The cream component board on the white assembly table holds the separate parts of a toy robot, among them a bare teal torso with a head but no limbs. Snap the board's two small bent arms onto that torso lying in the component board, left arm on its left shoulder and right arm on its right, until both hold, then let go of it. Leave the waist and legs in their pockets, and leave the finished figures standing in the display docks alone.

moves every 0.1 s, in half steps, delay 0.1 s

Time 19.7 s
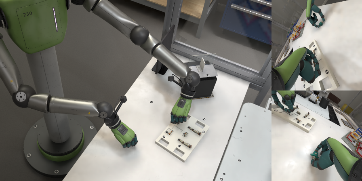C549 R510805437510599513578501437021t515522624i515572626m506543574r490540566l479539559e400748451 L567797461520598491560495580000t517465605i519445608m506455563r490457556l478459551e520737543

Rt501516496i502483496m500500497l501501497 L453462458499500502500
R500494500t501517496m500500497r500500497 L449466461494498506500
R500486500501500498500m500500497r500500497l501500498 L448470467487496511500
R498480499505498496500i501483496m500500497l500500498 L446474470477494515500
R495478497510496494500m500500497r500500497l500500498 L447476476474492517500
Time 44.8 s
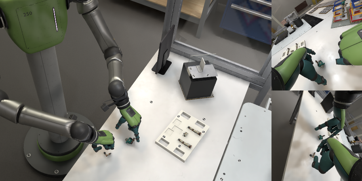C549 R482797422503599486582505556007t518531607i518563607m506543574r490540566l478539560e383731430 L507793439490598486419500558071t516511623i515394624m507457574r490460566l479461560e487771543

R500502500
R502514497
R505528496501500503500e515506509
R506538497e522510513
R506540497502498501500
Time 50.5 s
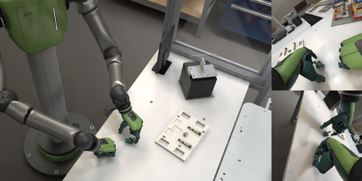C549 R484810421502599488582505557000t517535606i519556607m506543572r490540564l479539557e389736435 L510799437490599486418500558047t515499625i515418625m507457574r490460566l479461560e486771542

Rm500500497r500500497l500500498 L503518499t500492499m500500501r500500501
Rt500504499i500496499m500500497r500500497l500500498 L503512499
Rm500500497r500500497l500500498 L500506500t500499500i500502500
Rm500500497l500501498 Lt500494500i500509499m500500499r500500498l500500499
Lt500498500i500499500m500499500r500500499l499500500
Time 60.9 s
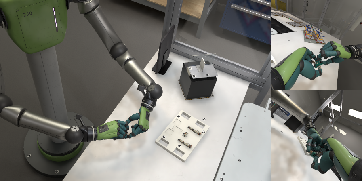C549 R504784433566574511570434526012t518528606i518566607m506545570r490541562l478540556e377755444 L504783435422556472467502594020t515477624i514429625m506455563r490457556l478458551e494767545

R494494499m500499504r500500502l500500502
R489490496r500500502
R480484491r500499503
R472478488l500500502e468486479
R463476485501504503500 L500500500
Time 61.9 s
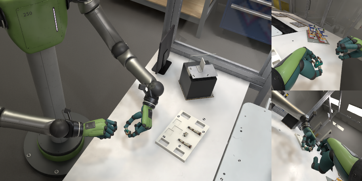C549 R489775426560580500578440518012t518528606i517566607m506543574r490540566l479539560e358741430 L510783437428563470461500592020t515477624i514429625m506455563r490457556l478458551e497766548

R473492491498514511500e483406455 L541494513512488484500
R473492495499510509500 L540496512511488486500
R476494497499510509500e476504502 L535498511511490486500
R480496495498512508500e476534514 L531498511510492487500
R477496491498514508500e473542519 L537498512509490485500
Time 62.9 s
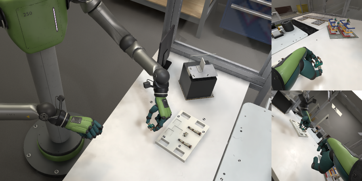C549 R471772419540589479591458494012t518528606i517566607m506543574r490540566l479539560e345741430 L537783445463589474438497578020t515477624i514429625m506455563r490457556l478458551e507759553

R473500491497514510500 L562504518517482475500
R482500494498508508500 L562508518517482475500
R490500497498506503500 L563514516515484479500
R497498498499502502500 L564520517511488486500
L563526519505494491500
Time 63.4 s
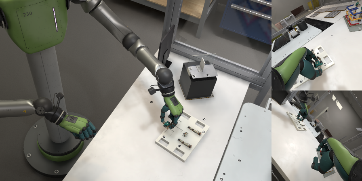C549 R466772418533591474592463488012t518528606i517566607m506543574r490540566l479539560e343742431 L555786450485597483426500568020t515477624i514429625m506455563r490457556l478458551e510755552

L562534518t499484496i503518495
L550542513
L532542509
L516536505
L506528501t503483497
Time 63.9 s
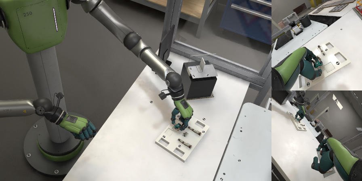C549 R466772418533591474592463488012t518528606i517566607m506543574r490540566l479539560e343742431 L566795453486598483426501567020t513478624i515430625m506455563r490457556l478458551e511754551

L500520500
L498512499
L500508500
hold
hold
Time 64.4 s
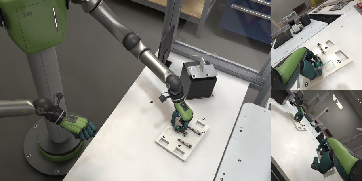C549 R466772418533591474592463488012t518528606i517566607m506543574r490540566l479539560e343742431 L567799453486598483426501567021t514478624i515430625m506455563r490457556l478458551e510754550

hold
Lt501488498i502511498
Lt500497500i500503500
Lt500501500i500499500
Lt500502500i500499500
Lt500503500i500499500
Lt500503500i500499500
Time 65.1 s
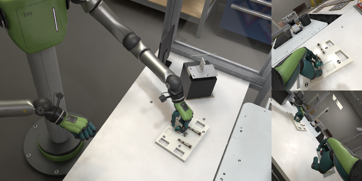C549 R466772418533591474592463488012t518528606i517566607m506543574r490540566l479539560e343742431 L567799453487598483426501567023t514479624i515428625m506455563r490457556l478458551e510754550

Lt500506500i500496500m500501503r500501502l500501501
Li500495500m500501506r501503503l501503503
Lt500506500i500497500r500502506l500501504
Lt500504500m500500506r500501504l500501503
Lt501504500m500500505l501501505
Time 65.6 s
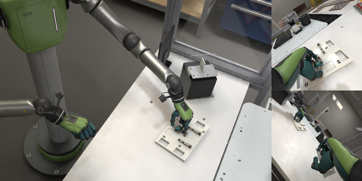C549 R466772418533591474592463488012t518528606i517566607m506543574r490540566l479539560e343742431 L567799453487598483426501567029t515483624i515423625m506456568r490460559l478460553e510754550

Lt501503500m500501505r500500502
Lr500500502l501500504
Lr500500502l500500502
Lt500501500r500500502
Lr500500502
Lt500500501r500500502
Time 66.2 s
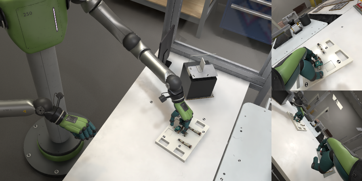C549 R466772418533591474592463488012t518528606i517566607m506543574r490540566l479539560e343742431 L567799453487598483426501567030t515485624i515423625m506457574r490460565l479461559e510754550

hold
Lt500499501
L500498500t500499500
L498488499
L497470498
L492448498
L488438497498502496500
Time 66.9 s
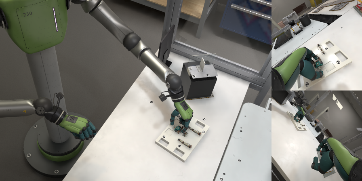C549 R466772418533591474592463488012t518528606i517566607m506543574r490540566l479539560e343742431 L566795453487598483426501567029t515484625i515423625m506457574r490460566l479461559e511754551

L476436497495506485500
L465438496492508474500
L453446493490510471500
L449454493489512468500
L441460493487512467500
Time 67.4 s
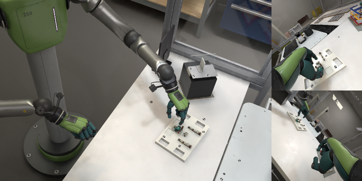C549 R466772418533591474592463488012t518528606i517566607m506543574r490540566l479539560e343742431 L559780452502597478431517570029t515484625i515423625m506457574r490460566l479461559e511756558

L441468493489512468500
L451478492492510474500
L460486493493508480500
L473492495494506487500
L482496499498504492500
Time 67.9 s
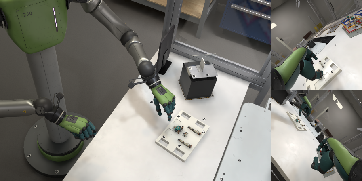C549 R466772418533591474592463488012t518528606i517566607m506543574r490540566l479539560e343742431 L546771449524591467446541574029t515484625i515423625m506457574r490460566l479461559e507761565

hold
L498500499
hold
hold
hold
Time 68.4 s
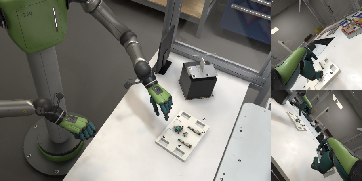C549 R466772418533591474592463488012t518528606i517566607m506543574r490540566l479539560e343742431 L544771449527590466449543574029t515484625i515423625m506457574r490460566l479461559e506762565

hold
hold
hold
hold
hold
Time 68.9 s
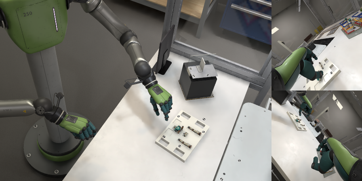C549 R466772418533591474592463488012t518528606i517566607m506543574r490540566l479539560e343742431 L544771449527590466449543574029t515484625i515423625m506457574r490460566l479461559e506762565

done
